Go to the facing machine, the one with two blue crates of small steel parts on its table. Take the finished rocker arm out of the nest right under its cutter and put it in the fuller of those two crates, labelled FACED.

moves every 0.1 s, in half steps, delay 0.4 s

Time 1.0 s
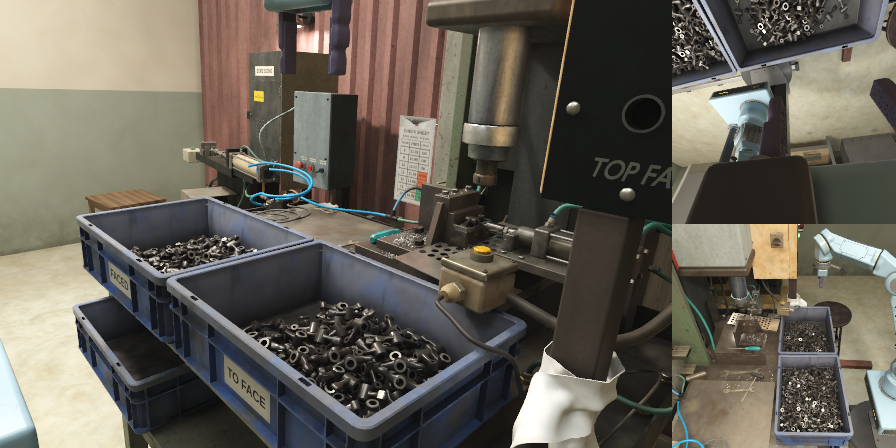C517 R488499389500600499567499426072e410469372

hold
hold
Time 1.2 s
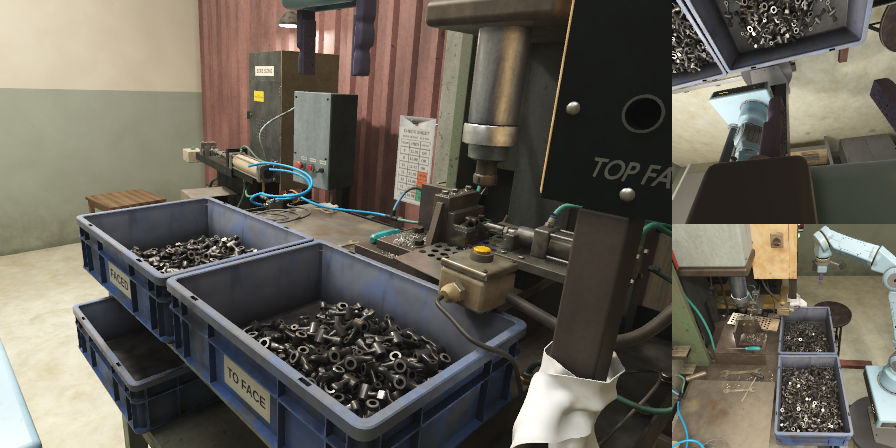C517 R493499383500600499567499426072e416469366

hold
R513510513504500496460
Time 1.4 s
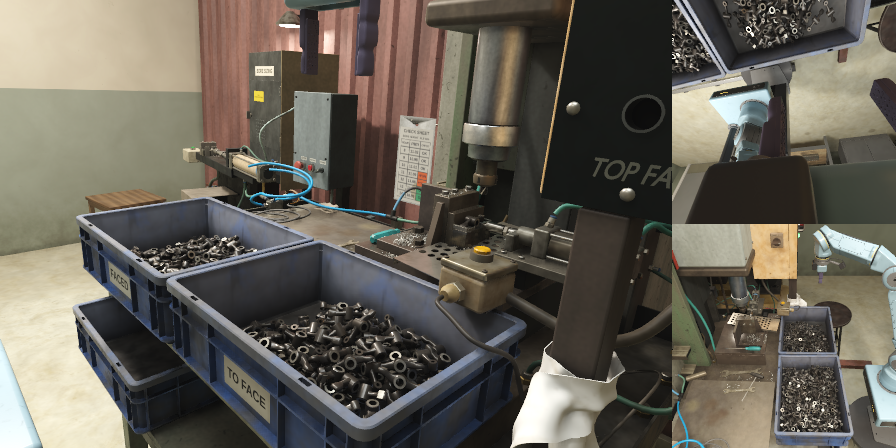C517 R493498384500600499567499426072e417469365

R529522526510500493460
R546536542513500491460
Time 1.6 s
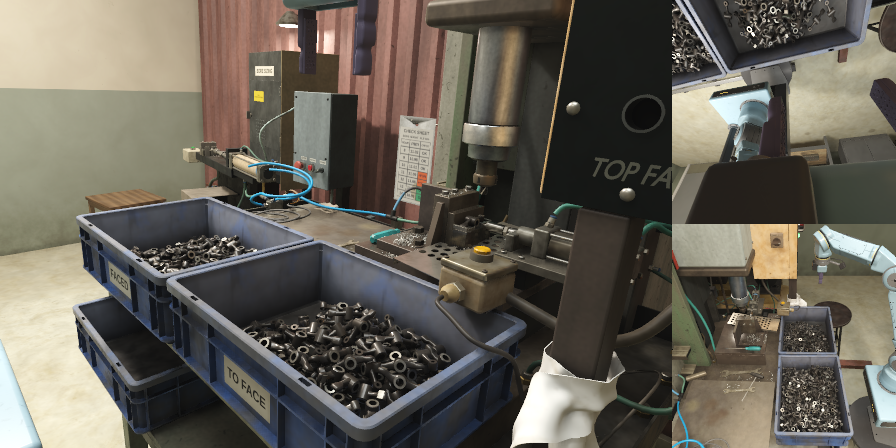C517 R493498384501600499567499426072e416469366

R557544550516502487460
R566550559520502483460
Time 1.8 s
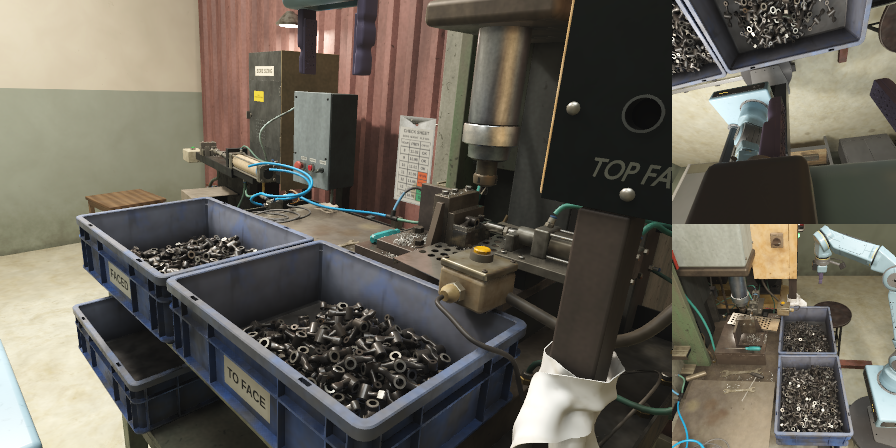C517 R493499384501600500567499426072e416469366

R569554561521502480462
R573556564521502480500
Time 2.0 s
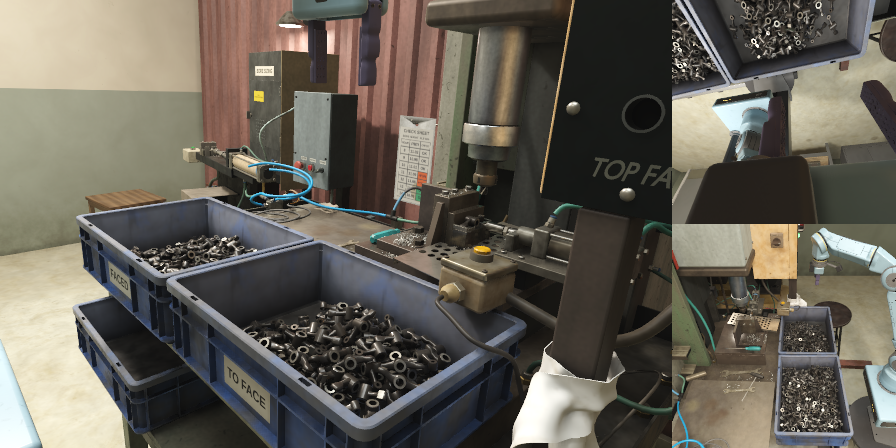C517 R497502388504600504567500426059e418469366

R571556565522502482500
R573556564522502482500
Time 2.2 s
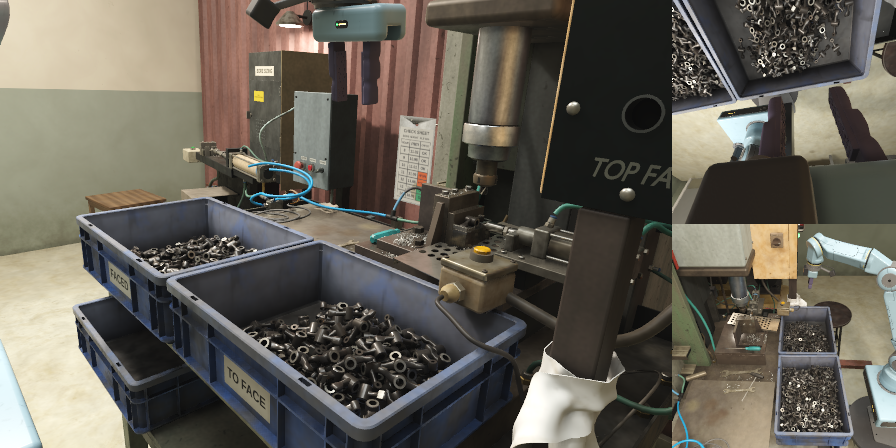C517 R504507394509599510567502426031e421471366

R573556564522502482500
R572556562520502483500
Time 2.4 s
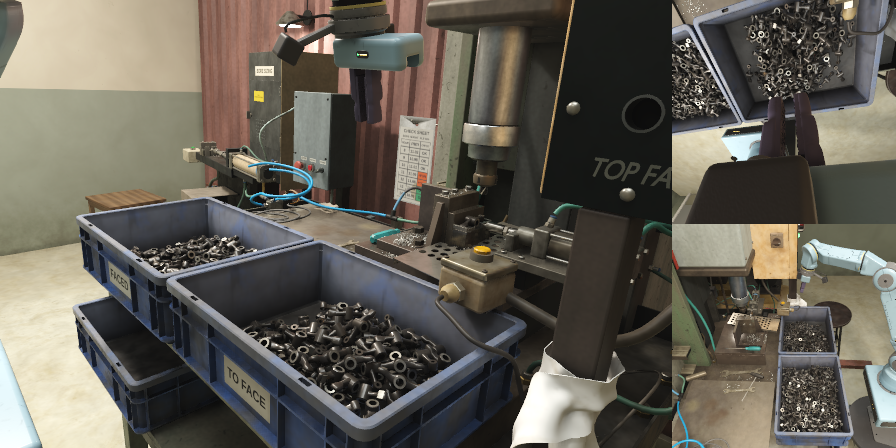C517 R511513400516597518567503426002e425473367

R572556562520502483500
R572556562520500483500
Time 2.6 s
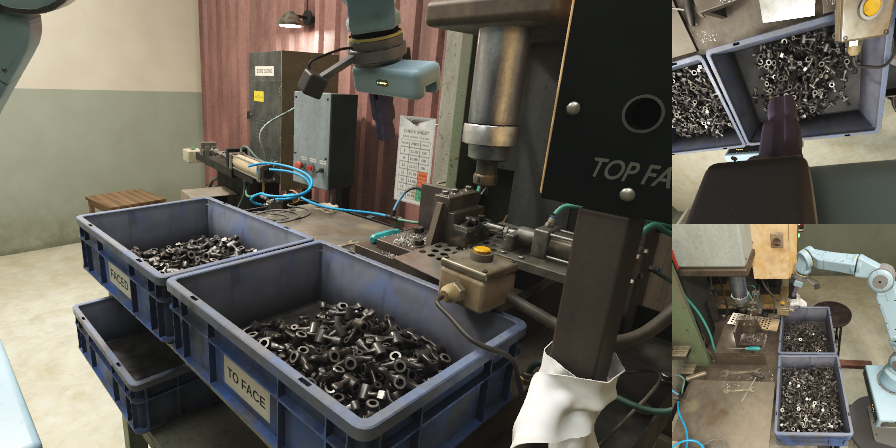C517 R519519408522594526567505426000e430476368

R573556560520502481500
R566552554517502485500
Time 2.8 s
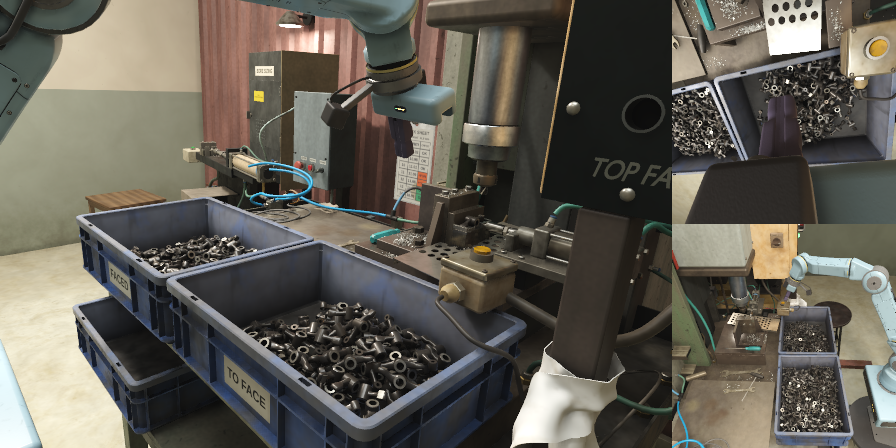C517 R527525414528590533567506426000e435479369

R555542546514502488500
R545536536511502490500
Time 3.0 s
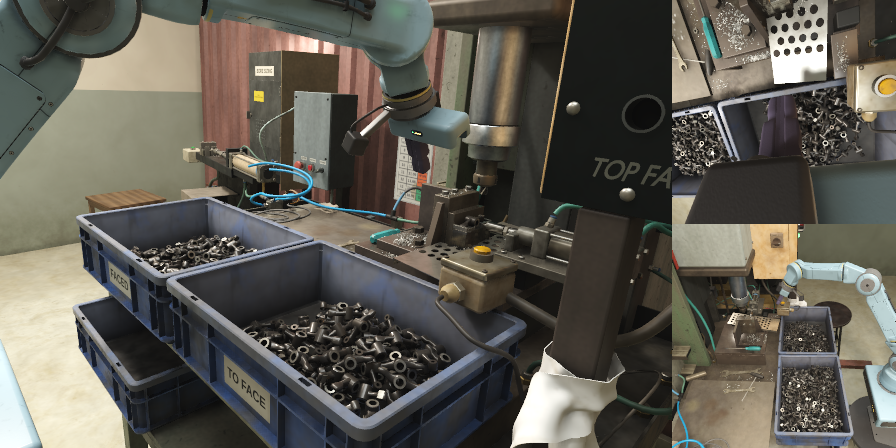C517 R534531421533586539567508426000e441483370

R536528527509500491500
R526518520506500495500
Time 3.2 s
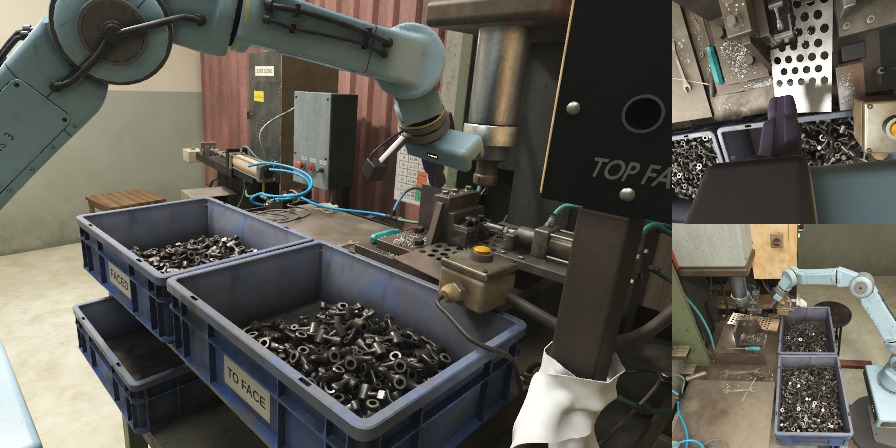C517 R542537428538581544567509426000e447489372

R517512512
R507506505
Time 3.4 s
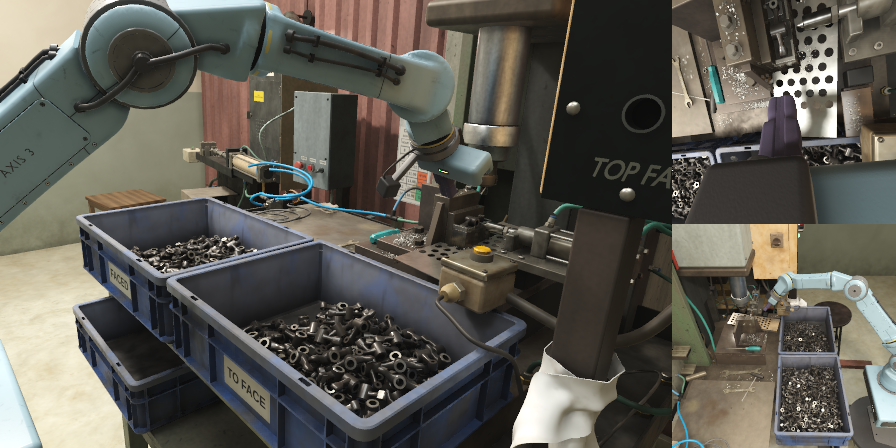C517 R547542432541577548567510426000e452494374

R503502501502500499500
R500500500
